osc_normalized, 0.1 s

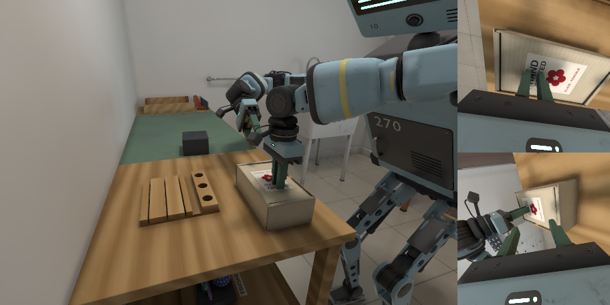R 565 -117 151, 1 82 -57, 0 -57 -82, 60. L 565 41 84, 1 0 -100, -1 -100 0, 14. Base. Camera 835 487 375, -27 -89 -38, -96 29 0

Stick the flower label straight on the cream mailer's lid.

[0.002, -0.068, 0.055, 0.000, 0.000, 0.000, -0.09, 0.000, 0.000, 0.000, 0.000, 0.000, 0.000, 0.75, 0.000, 0.000, 0.000]
